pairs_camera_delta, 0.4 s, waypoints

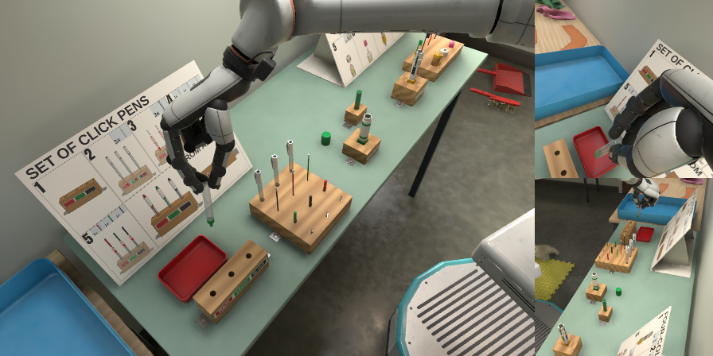R -108 2 638, 6 87 48, -100 4 5, 2, tips 22 53 176, 34 78 178, 9 74 178, -15 61 80, -31 60 73. Camera 733, -5 -63 -78

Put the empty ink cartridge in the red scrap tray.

position x=-32 y=+88 z=+35 rotation rx=-0.3 ry=-0.1 rz=+1.2 grip=-2 thumb thumb_x=+0 thumb_y=+7 thumb_z=-2 index index_x=-2 index_y=-5 index_z=-2 middle middle_x=+0 middle_y=-3 middle_z=-2 ring ring_x=+1 ring_y=+0 ring_z=+1 little little_x=+0 little_y=+0 little_z=-1
